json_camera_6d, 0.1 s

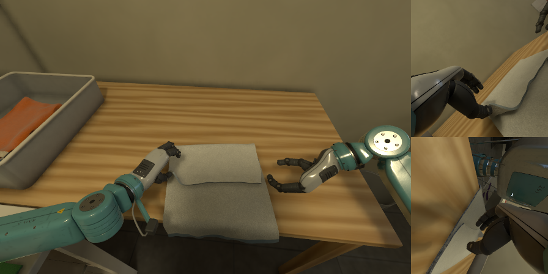R 198 95 496, -61 -3 79, -56 72 -41, 42, tips 15 18 125, 21 75 125, 4 75 125. L -95 78 518, 26 14 96, -33 94 -5, 44, tips 15 -16 124, 21 -75 125, 4 -75 125. Base. Head 6 46. Camera 495, 0 -70 -72
{"right": {"position": [0.198, 0.095, 0.496], "rotation": [0.559, 0.689, 0.461, -0.557, 0.724, -0.407], "gripper": 0.042, "thumb": [0.015, 0.018, 0.125], "index": [0.021, 0.075, 0.125], "middle": [0.004, 0.075, 0.125]}, "left": {"position": [-0.095, 0.078, 0.518], "rotation": [0.908, 0.304, -0.290, -0.332, 0.942, -0.053], "gripper": 0.044, "thumb": [0.015, -0.016, 0.124], "index": [0.021, -0.075, 0.125], "middle": [0.004, -0.075, 0.125]}, "base": [0.000, 0.000, 0.000], "head": [0.101, 0.800]}

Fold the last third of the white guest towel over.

{"right": {"position": [0.199, 0.093, 0.494], "rotation": [0.552, 0.697, 0.457, -0.565, 0.716, -0.410], "gripper": 0.042, "thumb": [0.015, 0.018, 0.125], "index": [0.021, 0.076, 0.125], "middle": [0.004, 0.075, 0.125]}, "left": {"position": [-0.095, 0.076, 0.517], "rotation": [0.907, 0.302, -0.292, -0.332, 0.942, -0.057], "gripper": 0.043, "thumb": [0.015, -0.017, 0.124], "index": [0.021, -0.075, 0.125], "middle": [0.004, -0.076, 0.125]}, "base": [0.000, 0.000, 0.000], "head": [0.100, 0.799]}
